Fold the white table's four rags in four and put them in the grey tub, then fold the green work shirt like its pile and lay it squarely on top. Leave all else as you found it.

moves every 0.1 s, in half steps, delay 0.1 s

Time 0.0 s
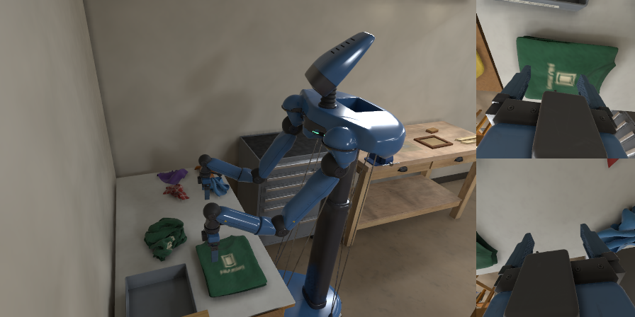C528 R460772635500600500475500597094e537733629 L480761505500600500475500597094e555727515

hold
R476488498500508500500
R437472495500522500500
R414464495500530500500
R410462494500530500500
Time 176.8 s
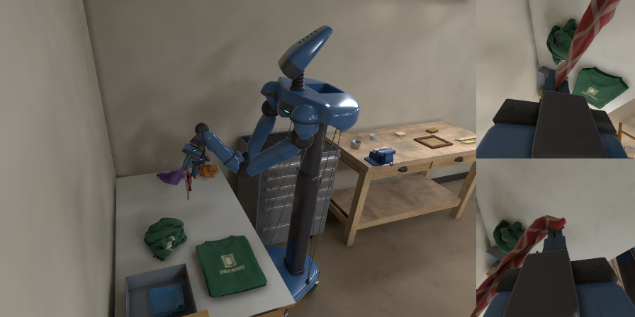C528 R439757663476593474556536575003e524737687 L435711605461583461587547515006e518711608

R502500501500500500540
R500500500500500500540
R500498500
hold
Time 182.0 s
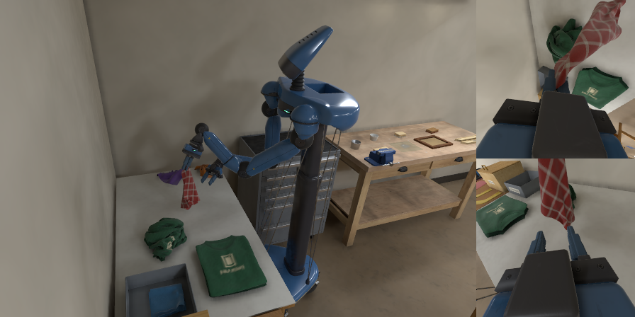C528 R458762650457532416411500546045e563742689 L435711605461583461587547515006e518711608

hold
hold
hold
hold
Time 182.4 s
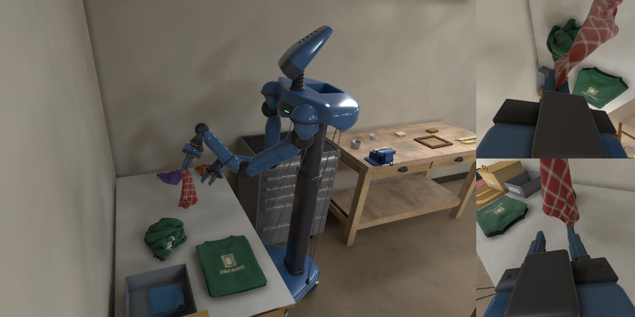C528 R458762650457532416411500546045e563742689 L435711605461583461587547515006e518711608

hold
hold
hold
hold
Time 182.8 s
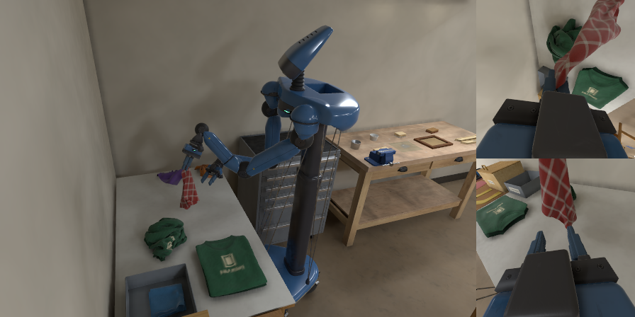C528 R458762650457532416411500546045e563742689 L435711605461583461587547515006e518711608

hold
hold
hold
hold
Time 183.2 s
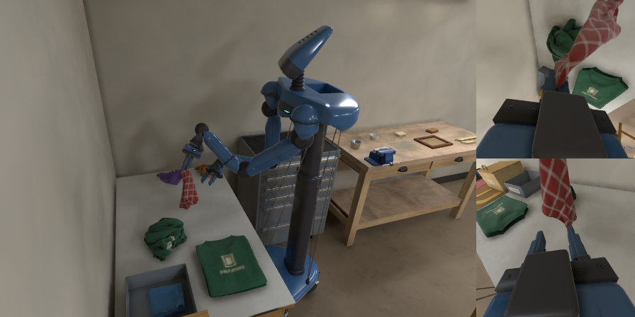C528 R458762650457532416411500546045e563742689 L435711605461583461587547515006e518711608

hold
hold
hold
hold
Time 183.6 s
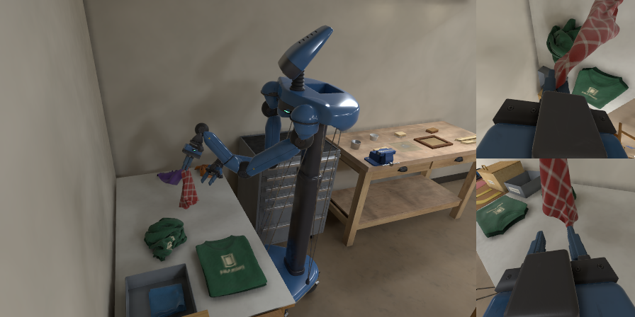C528 R458762650457532416411500546045e563742689 L435711605461583461587547515006e518711608

hold
hold
hold
hold
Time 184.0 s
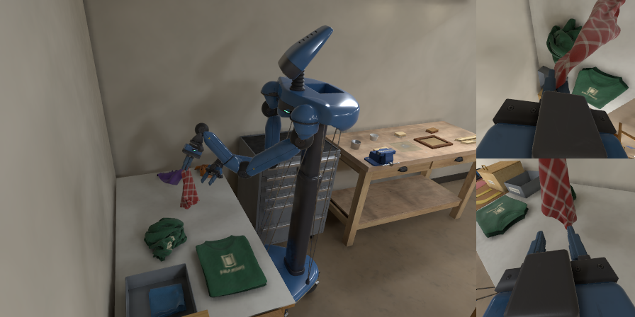C528 R458762650457532416411500546045e563742689 L435711605461583461587547515006e518711608

hold
hold
hold
hold
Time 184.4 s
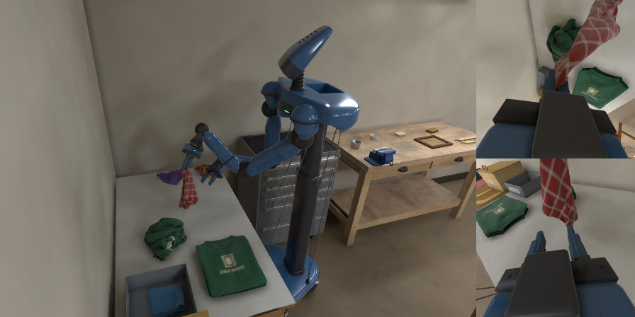C528 R458762650457532416411500546045e563742689 L435711605461583461587547515006e518711608

hold
hold
hold
hold
hold
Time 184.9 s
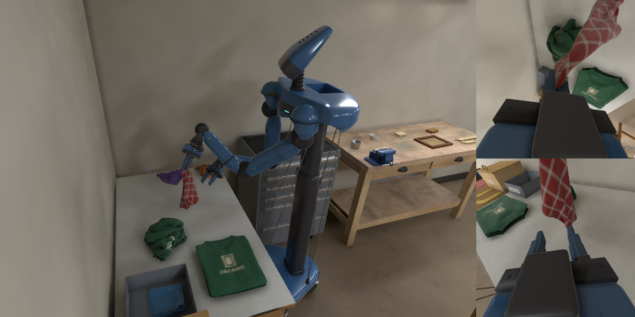C528 R458762650457532416411500546045e563742689 L435711605461583461587547515006e518711608

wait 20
R493496497500494500500 L504498501496512499500
R488494493500488500500 L507498501491524498500
R483494492500486500500 L510496500490526497500
R483494492500488500500 L510496500488526496500
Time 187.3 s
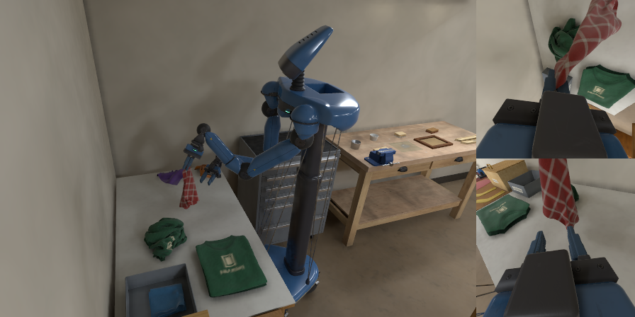C528 R457761649462532413409500541045e560742690 L436711605458582462588547503006e519713608

R483492492500488500500 L510498500487526497500
R483492492500486500500 L510498500488526498500
R483494492500486500500 L510496500490526497500
R485494493500488500500 L510496500490526497500
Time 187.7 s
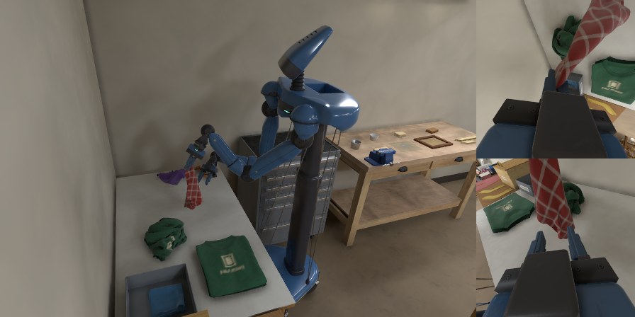C528 R453760647471531410405500531045e551742691 L438711605452580464588544481006e522716607

R485492493500488500500 L510498500488528498500
R483492492500486500500 L510498500488528498500
R483494492500486500500 L510496500490526497500
R485494493500488500500 L510496500490526497500
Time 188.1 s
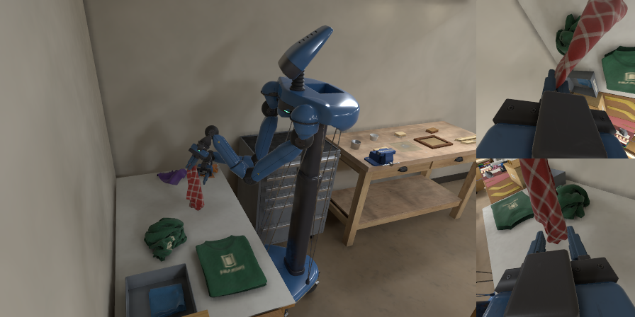C528 R449758646480531407402500521045e542741692 L440710605447578467582540460006e526720606

R485492493500488500500 L509498502490526497500
R485492493500486500500 L512498502488526498500
R483494492500486500500 L512496502488526498500
R483494492502488501500 L510496503490526497500
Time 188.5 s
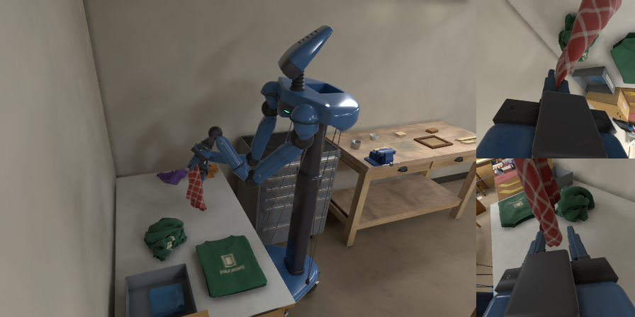C528 R446757644489531406401500511045e533739692 L443709606442576472573534441006e528722604

R485492493502488501500 L510498500488526496500
R485492493500488500500 L510498500487526497500
R485492493500486500500 L512498502488528498500
R484494495501486498500 L512498502490528497500
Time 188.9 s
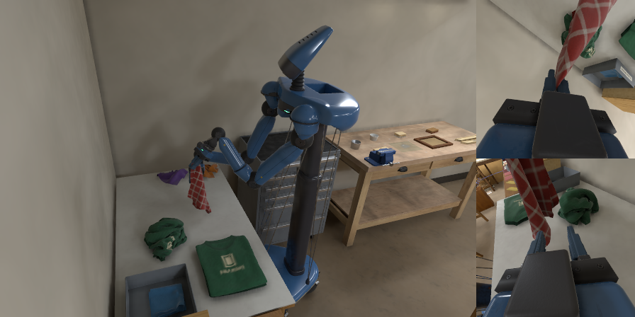C528 R442755642498531405400500502045e524737693 L445709606439576477560526424006e531724603

R484494495501488498500 L510498500490526497500
R485492493500488500500 L510496500490524497500
R491494495 L507498501494514498500
hold
